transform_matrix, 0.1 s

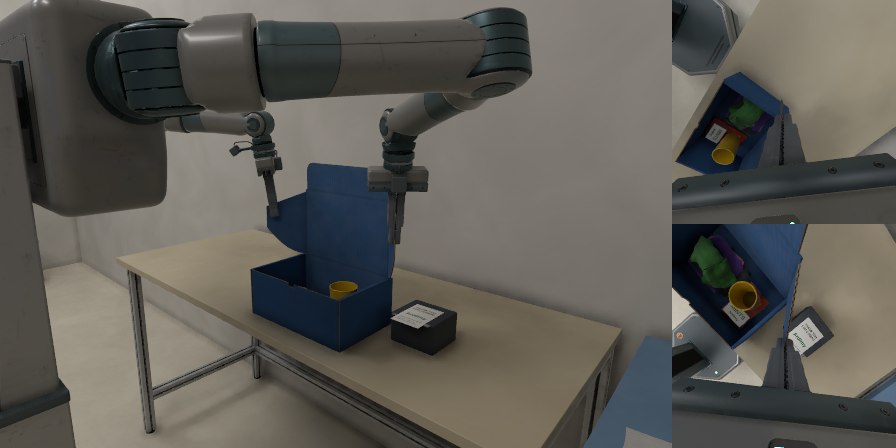R 607 -219 263, 10 9 -99, 68 -74 0, 2. L 602 217 263, 11 -9 -99, 66 75 0, 2. Base. Camera -210 -812 528, 70 67 -23, 69 -72 0
right matrix: 0.730 0.676 0.103 0.607 0.669 -0.737 0.095 -0.219 0.140 -0.001 -0.990 0.263; gripper: 0.002
left matrix: -0.743 0.661 0.106 0.602 0.655 0.750 -0.090 0.217 -0.139 0.003 -0.990 0.263; gripper: 0.002
base: 0.000 0.000 0.000

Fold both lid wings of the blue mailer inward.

right matrix: 0.747 0.656 0.104 0.605 0.650 -0.755 0.092 -0.217 0.139 -0.001 -0.990 0.264; gripper: 0.003
left matrix: -0.754 0.648 0.107 0.600 0.642 0.762 -0.088 0.214 -0.138 0.002 -0.990 0.264; gripper: 0.004
